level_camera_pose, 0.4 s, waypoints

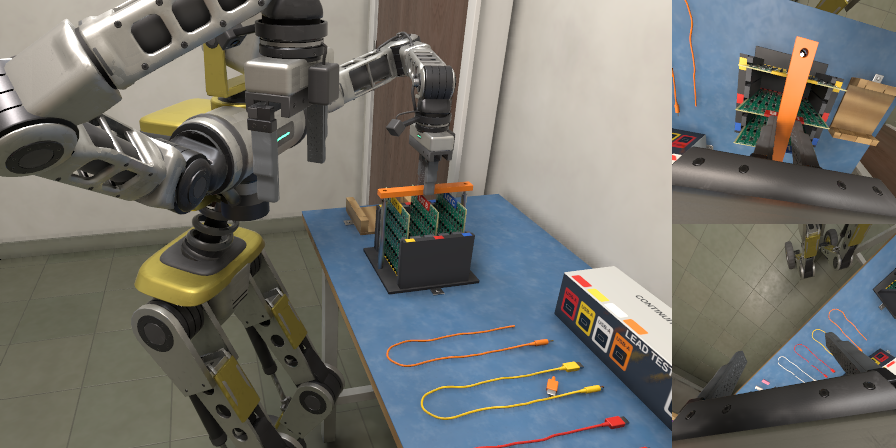R -41 212 551, 0 100 0, 36 0 93, 110. L 191 426 1021, 0 100 0, -23 0 97, 21. Base. Camera 617, 1 45 89, 100 -2 0
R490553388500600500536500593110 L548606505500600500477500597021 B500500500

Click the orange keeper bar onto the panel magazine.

L548610506500600500476500597011
